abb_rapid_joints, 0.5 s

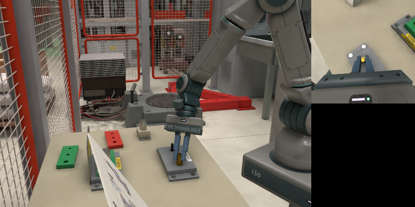R joints 11 19 -37 133 64 49 46, 406 -176 50, 42 31 -85, 59 -81 0, 13. Torso joints 434. Base. Camera 911 426 483, -54 -78 -32, -82 57 -1
MoveAbsJ [11.0,19.0,-37.2,133.3,64.0,48.6,46.0], vmax, fine, tool0;
g_MoveTo 12.6;
Set_torso [434.3];
Set_base [0.0,0.0,0.0];

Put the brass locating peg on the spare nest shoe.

MoveAbsJ [11.7,20.5,-36.4,133.7,66.2,48.1,43.6], vmax, fine, tool0;
g_MoveTo 0.3;
